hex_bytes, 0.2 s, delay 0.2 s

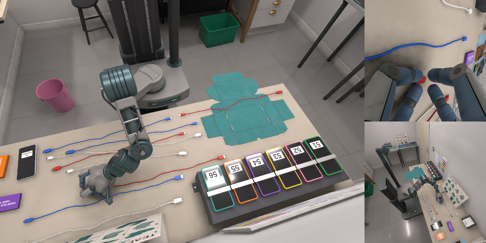R -369 823 160, -73 65 -23, -65 -54 54, 19, tips 0 -19 158, 19 0 157, 0 19 157, -19 0 158. Base. Camera 1668, 2 86 50, 100 -2 0

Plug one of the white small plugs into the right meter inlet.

8C98D995E800800800DF4800800800800800800800800800800800800800800800
